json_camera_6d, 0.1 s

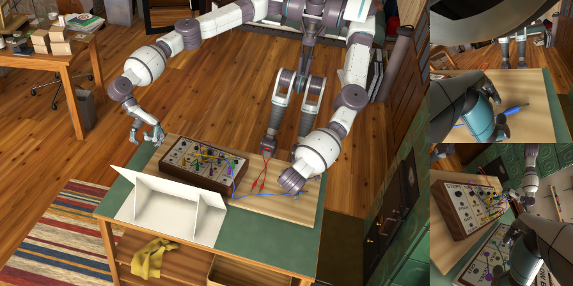R -281 9 1556, -9 98 19, 99 11 -6, 35, tips 23 20 140, 23 96 142, 9 54 93. L 336 209 1630, 26 68 68, 22 65 -73, 12, tips 25 -35 133, 26 -81 135, 9 -54 93. Base. Camera 2044, 4 -75 -66
{"right": {"position": [-0.281, 0.009, 1.556], "rotation": [0.080, -0.183, 0.980, 0.993, 0.105, -0.061], "gripper": 0.035, "thumb": [0.023, 0.020, 0.140], "index": [0.023, 0.096, 0.142], "middle": [0.009, 0.054, 0.093]}, "left": {"position": [0.336, 0.209, 1.630], "rotation": [0.941, -0.337, -0.018, 0.217, 0.646, -0.731], "gripper": 0.012, "thumb": [0.025, -0.035, 0.133], "index": [0.026, -0.081, 0.135], "middle": [0.009, -0.054, 0.093]}, "base": [0.000, 0.000, 0.000]}

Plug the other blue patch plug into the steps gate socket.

{"right": {"position": [-0.280, 0.009, 1.556], "rotation": [0.079, -0.183, 0.980, 0.993, 0.105, -0.061], "gripper": 0.035, "thumb": [0.023, 0.020, 0.140], "index": [0.023, 0.097, 0.141], "middle": [0.009, 0.054, 0.093]}, "left": {"position": [0.340, 0.210, 1.632], "rotation": [0.942, -0.336, -0.017, 0.218, 0.647, -0.731], "gripper": 0.012, "thumb": [0.024, -0.035, 0.133], "index": [0.026, -0.080, 0.136], "middle": [0.009, -0.055, 0.093]}, "base": [0.000, 0.000, 0.000]}
